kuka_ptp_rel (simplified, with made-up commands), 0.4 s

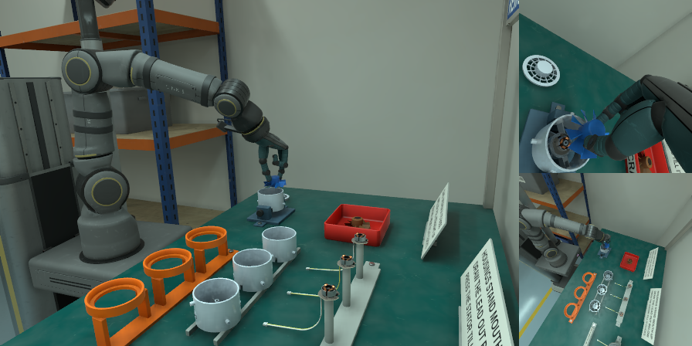R joints -55 -3 -42 112 31 45 -59, 435 160 101, 1 1 -100, 59 80 1, 10, tips 13 22 105, 13 52 105, 6 38 53. Torso joints 377. Base. Camera 708 -622 313, -36 90 -24, 93 36 -6

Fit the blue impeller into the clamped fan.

PTP_REL {A1 0.19, A2 -0.44, A3 -0.01, A4 0.77, A5 0.09, A6 -0.20, A7 -0.71}
GRIP(0.0)
